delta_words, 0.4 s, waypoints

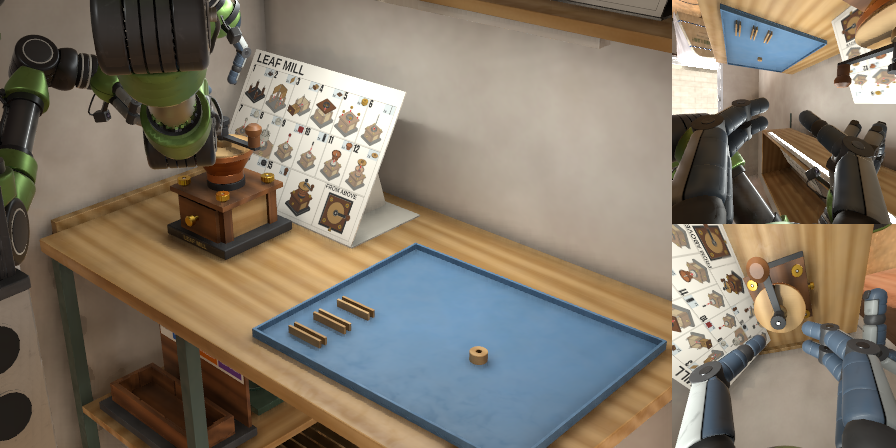R -223 566 1756, -6 99 14, -82 3 -58, 40, tips 0 -29 145, 12 28 147, -12 28 147. L -295 588 1654, 85 41 -32, 37 -6 93, 33, tips 0 26 146, 12 -25 146, -12 -25 146. Base. Camera 880, -1 44 90, 100 3 0

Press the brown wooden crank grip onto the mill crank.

done
